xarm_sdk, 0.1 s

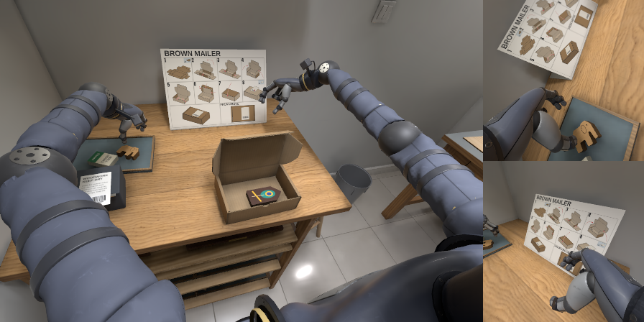R 757 -149 993, -14 54 -83, 96 29 3, 63, tips 15 8 124, 24 86 125, 6 85 125, -10 40 66, -21 39 60. L 757 331 917, 13 16 -98, -80 61 0, 63, tips 15 -8 124, 24 -86 125, 6 -85 125, -10 -40 66, -22 -39 60. Base. Camera 75 212 1437, 66 -28 -70, -28 -95 11
right.set_servo_cartesian([757.0, -148.8, 992.9, 177.8, -33.8, 108.1])
right.set_gripper_position(555)
right.move_thumb(15.2, 7.8, 124.1)
right.move_index(23.8, 85.9, 125.4)
right.move_middle(5.9, 85.2, 125.1)
right.move_ring(-10.1, 40.3, 66.0)
right.move_little(-21.2, 39.0, 59.8)
left.set_servo_cartesian([756.7, 331.3, 917.4, -179.8, 12.0, -127.2])
left.set_gripper_position(555)
left.move_thumb(15.1, -7.8, 124.2)
left.move_index(23.5, -85.7, 125.4)
left.move_middle(6.5, -85.3, 125.0)
left.move_ring(-9.9, -40.2, 65.9)
left.move_little(-21.5, -39.1, 59.5)
base.move(0.0, 0.0, 0.0)

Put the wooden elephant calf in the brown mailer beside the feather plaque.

right.set_servo_cartesian([757.1, -148.5, 993.0, 177.8, -33.8, 108.1])
right.set_gripper_position(557)
right.move_thumb(15.1, 8.0, 124.2)
right.move_index(23.6, 86.1, 125.4)
right.move_middle(5.9, 85.4, 125.1)
right.move_ring(-10.1, 40.4, 66.1)
right.move_little(-20.9, 39.0, 59.6)
left.set_servo_cartesian([740.2, 343.1, 901.9, -179.9, 12.0, -125.1])
left.set_gripper_position(554)
left.move_thumb(15.3, -7.8, 123.9)
left.move_index(23.5, -85.9, 125.4)
left.move_middle(6.4, -85.2, 125.0)
left.move_ring(-10.0, -40.2, 65.5)
left.move_little(-21.3, -39.1, 59.6)
base.move(0.1, 0.0, 0.0)
